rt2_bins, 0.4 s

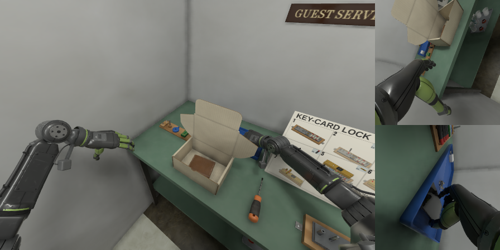R 568 -469 866, 45 -47 -76, 73 68 2, 44, tips 12 8 124, 15 89 125, 7 44 66, -9 40 59, -21 40 53. L 532 196 987, 26 3 -96, -17 99 -1, 96, tips 15 21 118, 21 -114 119, 4 -115 120, -12 -115 117, -27 -107 100. Base. Head -12 40. Camera 106 -18 1454, 75 -16 -64, -21 -98 0

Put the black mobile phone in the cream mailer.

0 124 132 169 128 128 128 178 128 128 128 128 128 128 128 129 126 128 129 127 127 129 126 128 128 128 128 128 128 0 128 128 128 128 128 128 128 128 128 128 128 128 128 128 128 128 128 128 128 128
